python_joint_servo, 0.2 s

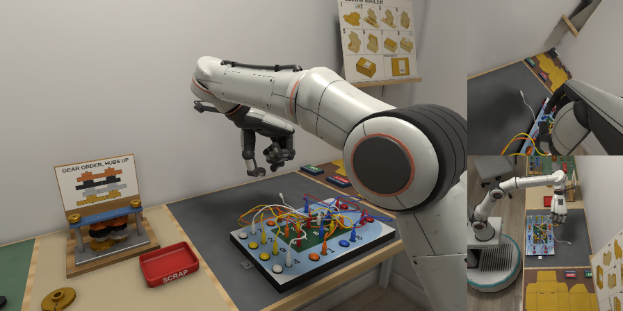R joints -5 27 60 -83 123 38, 657 -93 134, -16 -7 -98, 13 -99 5, 8, tips 24 45 154, 25 88 157, 9 62 105, -14 57 94, -30 55 84. Torso joints 296. Base. Camera 90 313 419, 84 -44 -31, -48 -88 -3
arm.servo_j([-0.090, 0.467, 1.042, -1.452, 2.140, 0.656])
arm.gripper.move(0.008)
arm.move_thumb(0.024, 0.045, 0.154)
arm.move_index(0.025, 0.088, 0.157)
arm.move_middle(0.009, 0.062, 0.105)
arm.move_ring(-0.014, 0.057, 0.094)
arm.move_little(-0.030, 0.055, 0.084)
torso.move(0.296)
base.move(0.000, 0.000, 0.000)

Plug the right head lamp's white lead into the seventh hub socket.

arm.servo_j([-0.054, 0.436, 1.104, -1.361, 2.011, 0.880])
arm.move_thumb(0.024, 0.046, 0.154)
arm.move_middle(0.009, 0.062, 0.104)
arm.move_ring(-0.014, 0.058, 0.094)
